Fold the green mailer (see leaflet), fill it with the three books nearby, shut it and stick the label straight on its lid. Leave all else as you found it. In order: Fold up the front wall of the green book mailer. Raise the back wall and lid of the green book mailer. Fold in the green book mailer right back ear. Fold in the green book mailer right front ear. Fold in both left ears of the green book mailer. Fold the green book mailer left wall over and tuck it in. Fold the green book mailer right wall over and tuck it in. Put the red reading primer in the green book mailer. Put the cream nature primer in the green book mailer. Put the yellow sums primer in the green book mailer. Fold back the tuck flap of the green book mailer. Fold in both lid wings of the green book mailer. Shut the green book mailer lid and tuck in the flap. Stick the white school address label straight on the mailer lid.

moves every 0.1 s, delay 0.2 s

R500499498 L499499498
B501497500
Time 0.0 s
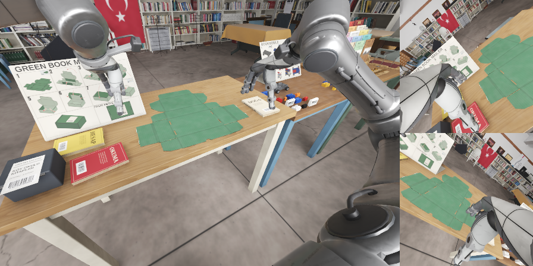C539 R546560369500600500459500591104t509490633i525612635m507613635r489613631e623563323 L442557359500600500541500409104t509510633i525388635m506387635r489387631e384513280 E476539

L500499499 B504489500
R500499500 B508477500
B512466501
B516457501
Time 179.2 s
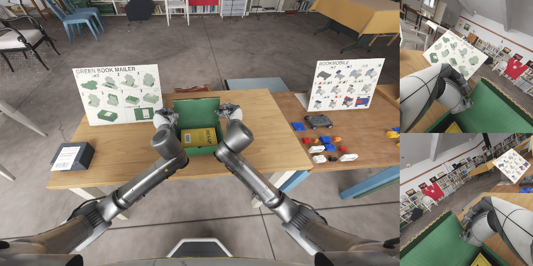C550 R523623385442544569576500564015t516535635i525568636m507565636r489566631e580639271 L472623380543544579588500453016t516465634i525432636m507434635r488434631e416637274 E500550

Ri500495499 Lt500495499i500504499m500501500r500503500
Rt501503500i500494499m499497500r500498500 Lt501493498i500504498m500502499r500504500
Rt500502500i500496499m500494500r500495500 Lt500493498
Lt500495499
Rm500494500r500495500 Lt500497499
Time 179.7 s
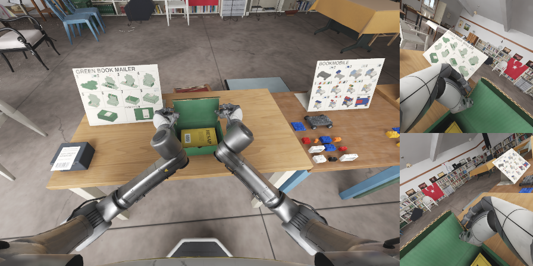C550 R523623386442544569577500564014t516535635i526568637m507564636r489565631e580639271 L472623380543544579588500453012t517461633i525431636m507435635r489437631e416637274 E500550

Rt501506498i499493498m500498499r500494500 Lt500497499
Rt501510497i499491498 Lt500496499i499507499
Rt501511497m500498498 Lt500495499m500502500
Rt501510497 Lt500494498i499508498
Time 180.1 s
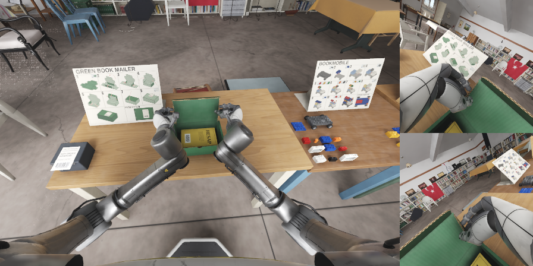C550 R523623386442544569577500564012t516536635i526566636m507562636r489558631e580639271 L472623380543544579588500453011t517460633i525430636m507435635r489438631e416637274 E500550

Rt501509498i498489497m499495498 Lt500494498i499509497m500503499
R495501500t501509497i498488496 L501501500t500494498i499510497
R495503499501498500500t501510497m499494497 L501503498501501500500t500495498m499504498
R496507492503498500500t501511497e504503492 L502507492503501500500t500495498
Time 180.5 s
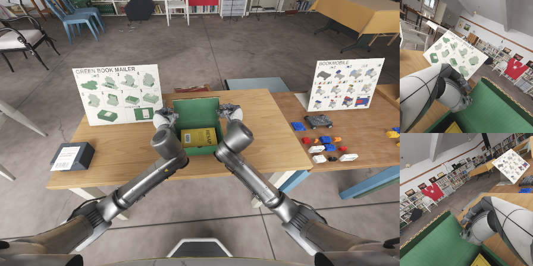C550 R523623386442544569577500564009t517539634i526567637m507563636r489556631e580639271 L472623380542544579588500453010t517458633i525430636m507435635r489438631e416637274 E500550

R497511486504499500500t500511497e505505483 L503510486505501501500t500494498i499509497m500503499
R497513483504499500500t500510497m500495498 L504513483505501501500t500495498
R497515484505498501500t500510497 L504515484505501500500t500495499
R497517486505498501500t500509497 L504516485505501500500t500495498i498508498
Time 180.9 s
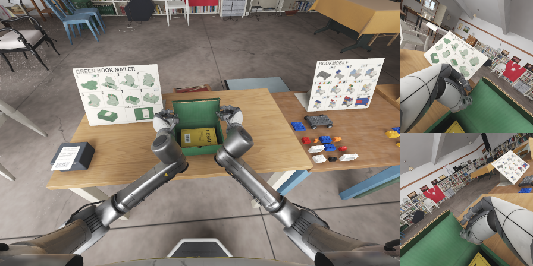C550 R523625382443540572577497563008t517540634i526567637m506562635r489556631e581641265 L472625377542540582588503453008t517457632i526431636m506435634r489438631e415639268 E500550

R497517487505498501500t500509497 L503517487505502501500t500495498
R497518488505498501500t500509497 L503518488505502501500t500495498e492502486
R497519489505497500500t500509497 L503518489505502500500t500496499
R498519490504497500500t500509497 L502519490505502500500t499496499
